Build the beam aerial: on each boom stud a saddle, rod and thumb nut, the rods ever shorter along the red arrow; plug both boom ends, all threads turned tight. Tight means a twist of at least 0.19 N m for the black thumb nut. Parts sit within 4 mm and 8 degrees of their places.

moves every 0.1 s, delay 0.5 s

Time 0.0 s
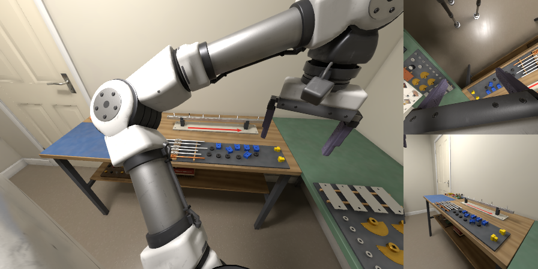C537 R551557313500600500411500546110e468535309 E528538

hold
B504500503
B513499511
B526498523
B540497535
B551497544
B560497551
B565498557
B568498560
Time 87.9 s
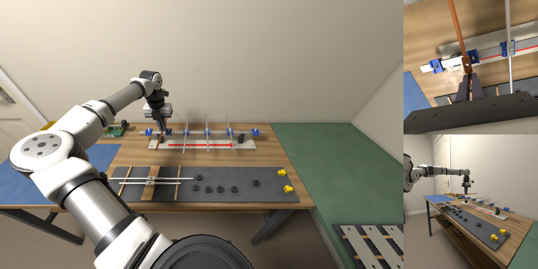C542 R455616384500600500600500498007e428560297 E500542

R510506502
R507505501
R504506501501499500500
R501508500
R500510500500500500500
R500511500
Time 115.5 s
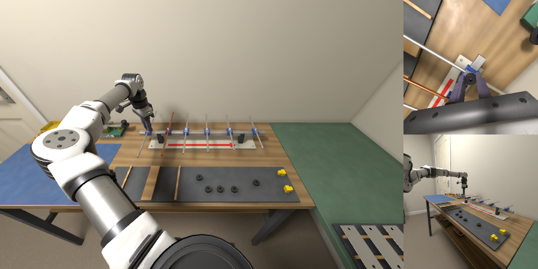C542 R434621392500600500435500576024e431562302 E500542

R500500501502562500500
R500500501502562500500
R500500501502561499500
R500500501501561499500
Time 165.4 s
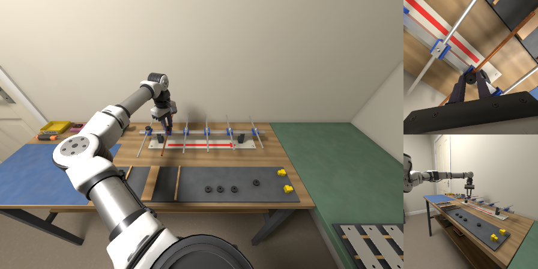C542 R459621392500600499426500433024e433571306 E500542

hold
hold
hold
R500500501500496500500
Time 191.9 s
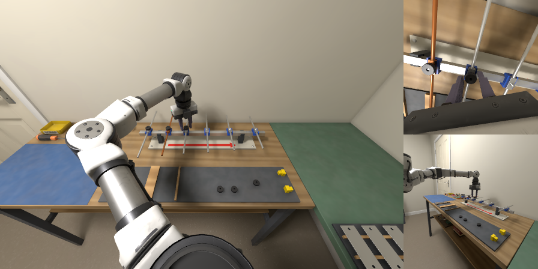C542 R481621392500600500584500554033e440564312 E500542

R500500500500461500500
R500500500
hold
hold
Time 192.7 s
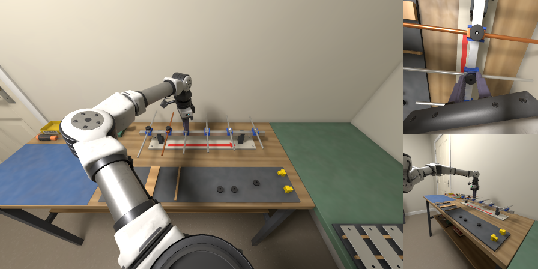C542 R481621392500600500467500594024e441557311 E500542

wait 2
R501499499500524500500
R501499499500549500500
R501499499500563500500
R501499499500564500500
R501499499501564500500
R501499499501564500500
R501499499501564500500
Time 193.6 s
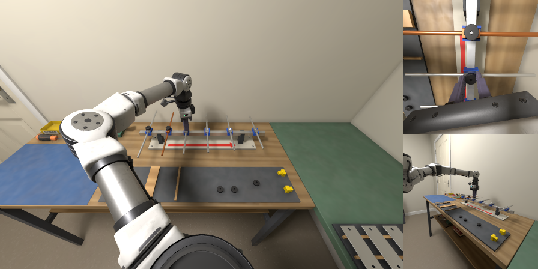C542 R481621392500600500498500600024e441558311 E500542

R501499498501564499500
R501499498501564499500
R501499498500564500500
R500499498500564500500
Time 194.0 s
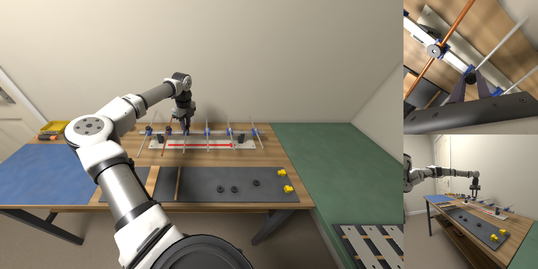C542 R481621392500600500568500573024e440561311 E500542

R500499498500564500500
R500499498500564500500
R500499498500564500500
R500499499500565500500
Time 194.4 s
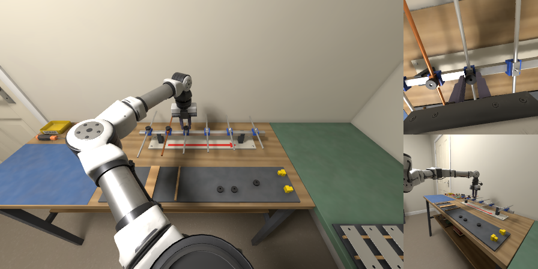C542 R482621392500600500599501484024e440565312 E500542

R500499499500565500500
R499499499501564500500
R499499499501563500500
R499499499501563500500
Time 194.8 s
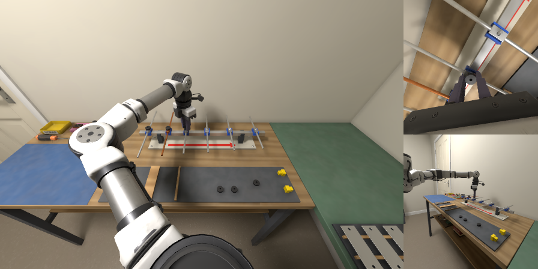C542 R482621392500600500559500420024e439567312 E500542

R500499499501564500500
R500499499501564500500
R500499499501564500500
R499499500501563499500
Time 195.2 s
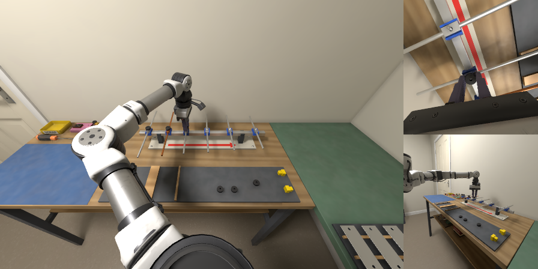C542 R482621392500600500464500407024e439570313 E500542

R500499500501559499510
R500499500501539499509
hold
R500499500500503500500
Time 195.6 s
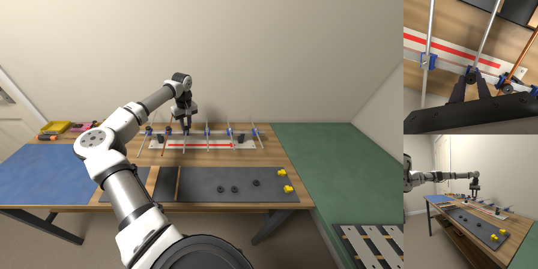C542 R482621392499600499405499468024e439572313 E500542

hold
hold
R500500500500496499500
R500500500500475499500
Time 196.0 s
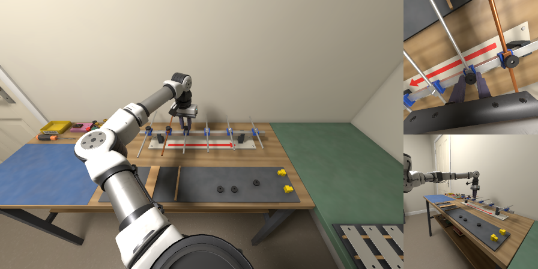C542 R482621392500600500403500524027e439573313 E500542

R500500500500453500500
R500500500500440500500e499499499
R500500500499437500500
R500501499499436500500
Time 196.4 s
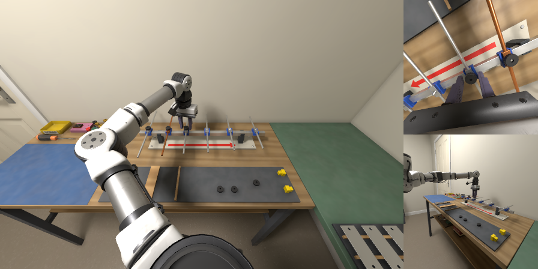C542 R482621392500600500403500524033e439573313 E500542

R500500500499437500500
R500500500500437500500
R500500500500437500500
R500500500499437500500
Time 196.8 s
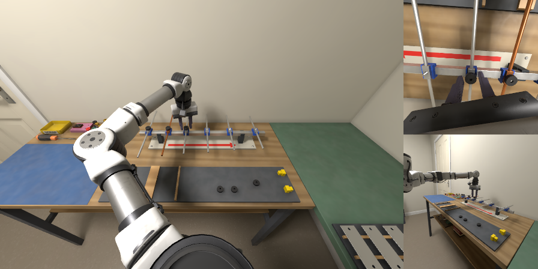C542 R482621392500600500408500461033e439572313 E500542

R500500500499437499500
R500500500500436500500
R500500500500436500500e500498500
R500499500499437500500
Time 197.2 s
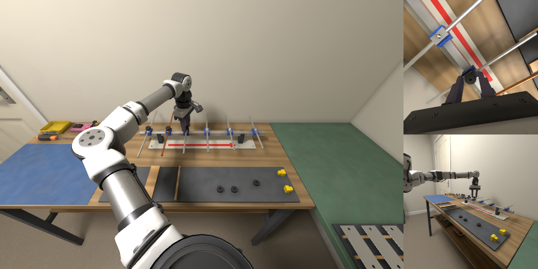C542 R482621392500600500472500404033e439570313 E500542

R500500500499437499500
R500500500499437500500
R500500500500437500500
R500500500500437500500
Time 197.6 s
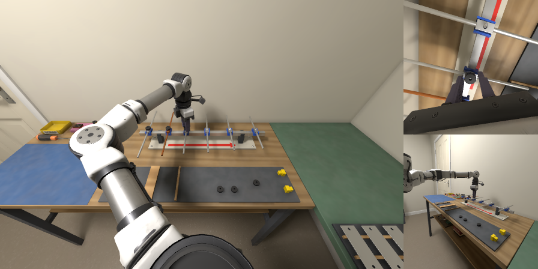C542 R482621392500600500556500417033e439568312 E500542

R500500500499436500500
R500500500499436500500
R500500500499437500500
R500500500499437500500
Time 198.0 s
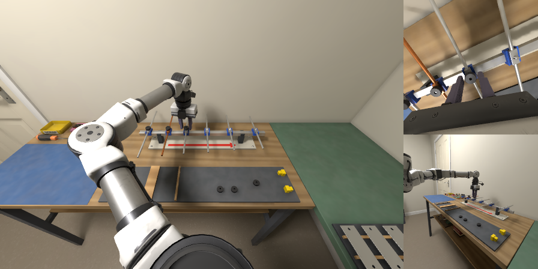C542 R482621392500600500600500501033e439566312 E500542

R500500500500437500500
R501500500500437500500e502493500
R500500500499441500483
R500500500499461500500
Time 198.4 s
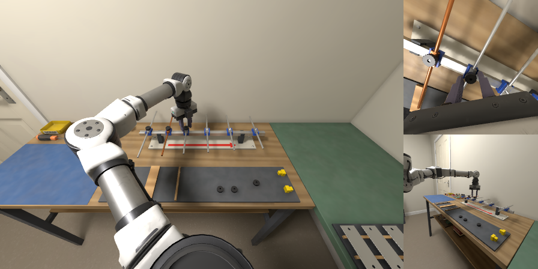C542 R482621392500600500570500571033e440563312 E500542

R500500500500483500500
R500500500500497500500
hold
hold
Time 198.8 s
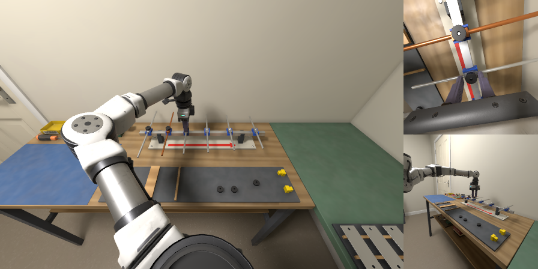C542 R482621392500600500481500598033e441559311 E500542

hold
hold
R501500499500525500500
R501500499500549500500
R500500499501563500500
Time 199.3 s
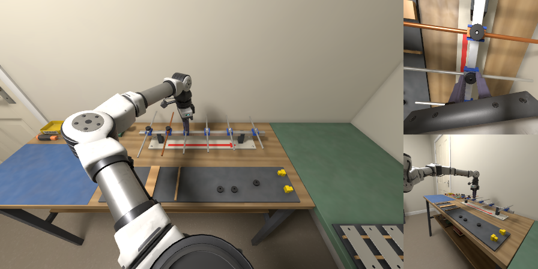C542 R481621392500600500467500594024e441558311 E500542

R500500499501564500500
R500500499501564500500
R500500499501564500500
R500500499501564500500
R500500499501565500500
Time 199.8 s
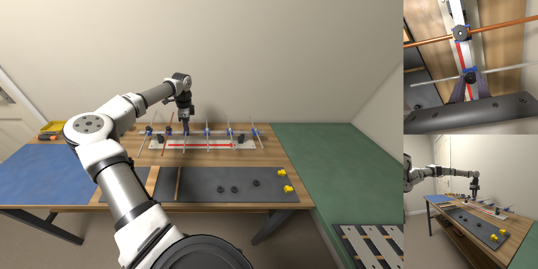C542 R482621392500600500519500598024e441561311 E500542

R500500499501565499500
R500500499501564499500
R500500499500564499500
R500500499500564500500
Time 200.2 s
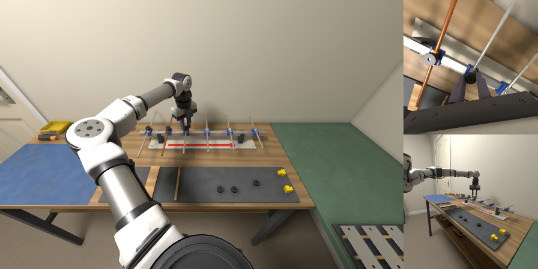C542 R481621392500600500582501557024e440563312 E500542

R500500499500564500500
R500500499500564500500
R500500499501564500500
R500500499501564500500
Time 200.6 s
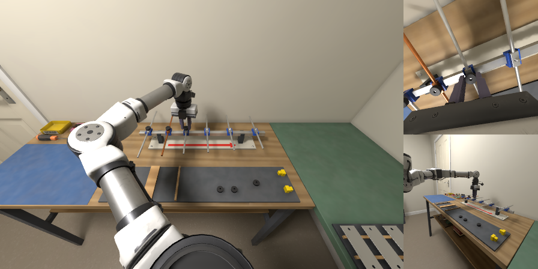C542 R482621392500600500596500473024e439566312 E500542

R500500499501564500500
R500500499500564500500
R500500499501564500500
R500500499501564500500
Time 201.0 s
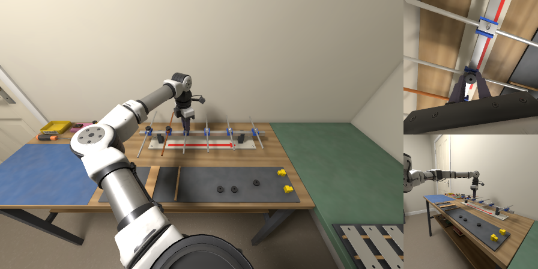C542 R482621392500600500540500408024e439568312 E500542

R500500499501564500500
R500500499501564500500
R500500499501564500500
R500500499500560500510
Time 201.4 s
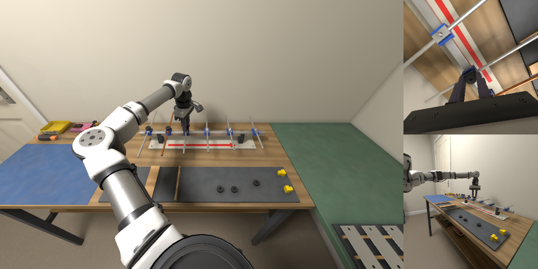C542 R482621392500600500455500411024e439571313 E500542

R500500499500540500509
hold
R500500499500504500500
hold
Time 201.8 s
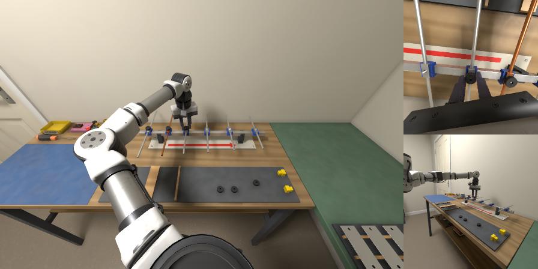C542 R482621392500600500402500478024e439572313 E500542

hold
R500500500500496500500
R500500500500475500500
R500500500500453500500
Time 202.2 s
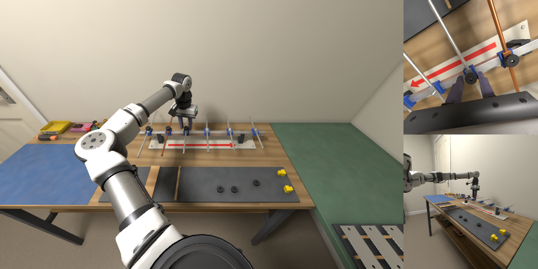C542 R482621392500600500403500524033e439573313 E500542

R500500500499440500500
R500499500499437499500e500500500
R500500500500436499500
R500500500500436500500
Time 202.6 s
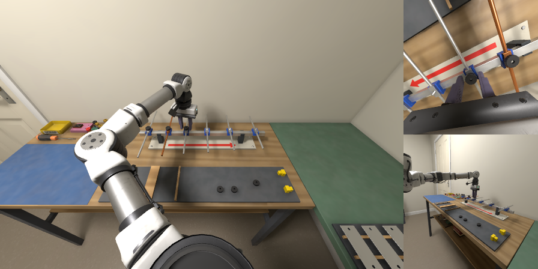C542 R482621392500600500401500512033e439573313 E500542

R500500500499437500500
R500500500499437500500
R500501500499437500500
R500500500500437500500
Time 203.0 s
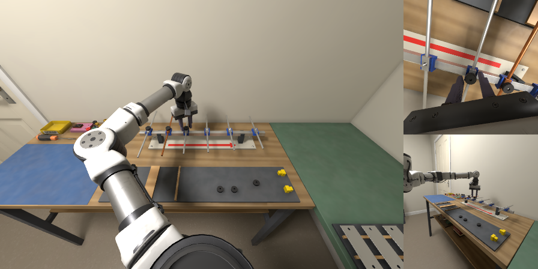C542 R482621392500600500426500433033e439572313 E500542

R500499500500437500500
R500500500499436500500
R500500500499436500500
R500500500500437500500e500496499
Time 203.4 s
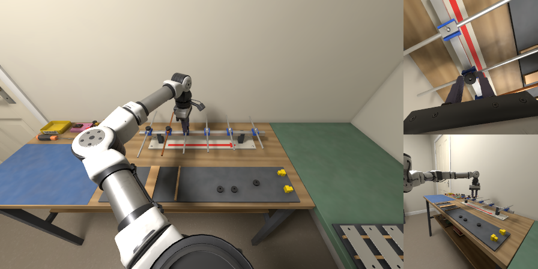C542 R482621392500600500504500400033e439570312 E500542

R500499500500437500500
R500500500500437500500
R500500500499437500500
R500500500499437500500
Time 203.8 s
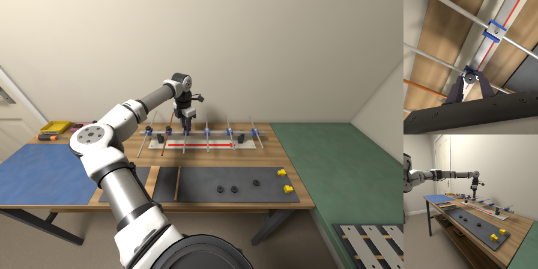C542 R482621392500600499580500440033e439567312 E500542

R500500500500436500500
R500500500500436500500
R500500500500437500500e500495498
R500500500499437500500
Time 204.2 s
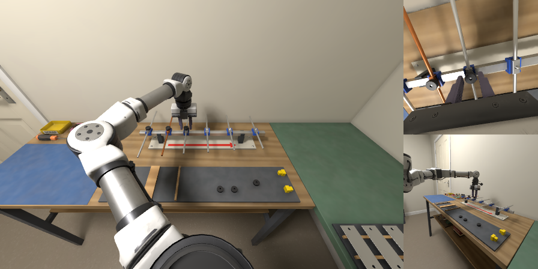C542 R482621392500600500597500523033e440565312 E500542

R501500500499437499500
R500500500499441500483
R500500500500461500500
R501500500500484500500
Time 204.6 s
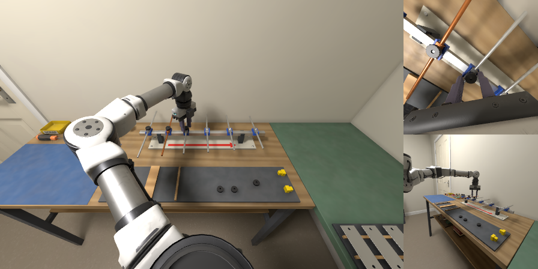C542 R481621392500600500553500585033e440562311 E500542

R500500500500497500500
hold
hold
hold
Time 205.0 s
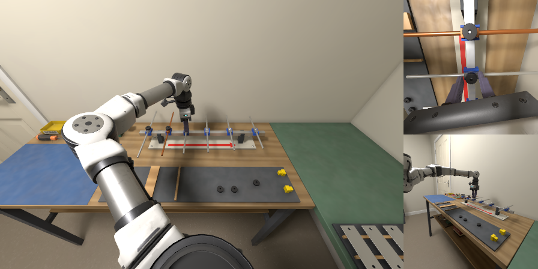C542 R482621392500600500470500595029e441559311 E500542

hold
R500500499500525500500
R500500499500550500500
R500500499500563500500
R500500499501564500500
R500500499501564500500
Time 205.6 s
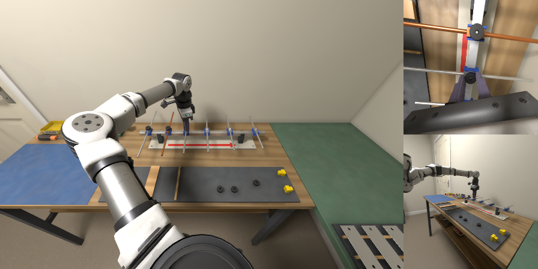C542 R482621392500600500467500594024e441559311 E500542

R500500499501565500500
R500500499501565500500
R500500499501565500500
R500500499501564499500
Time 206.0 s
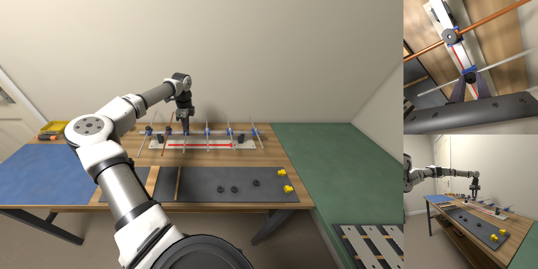C542 R482621392500600499530501596024e441561311 E500542

R500500499501564499500
R500500499501564499500
R500500499501565499500
R500500499500565500500
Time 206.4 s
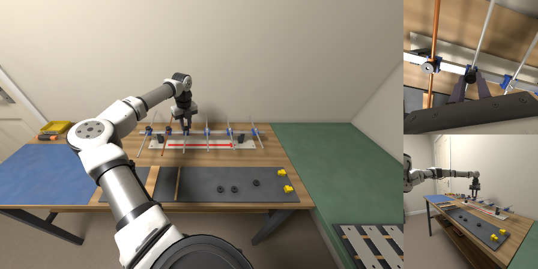C542 R482621392499600499596501527024e440565312 E500542

R500500499500565500500
R500500499500564500500
R500500499501564500500
R500500499501565500500
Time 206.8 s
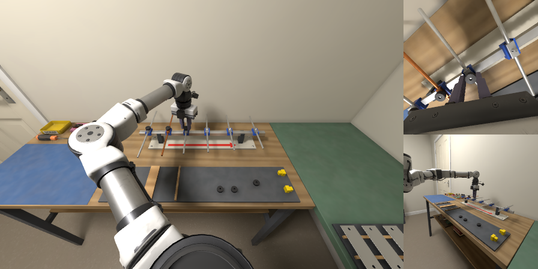C542 R481621392500600500582500443024e439568312 E500542

R500500499501565500500
R501500499501565500500
R500500499501564500500
R500500499501564500500
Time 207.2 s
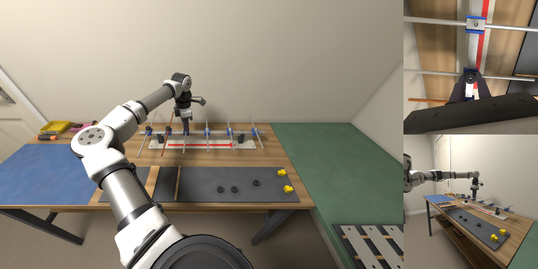C542 R481621392500600500520500402024e439569312 E500542

R500500499501565500500
R500500499501565500500
R500500498501561500510
R500500498500540500509
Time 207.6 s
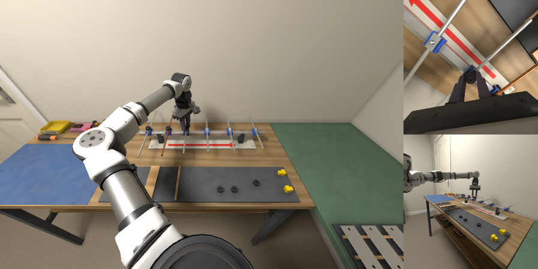C542 R482621392500600500429500430024e439571313 E500542

R500500498500517500500
hold
R500500500500497500500
R500500501500476500500
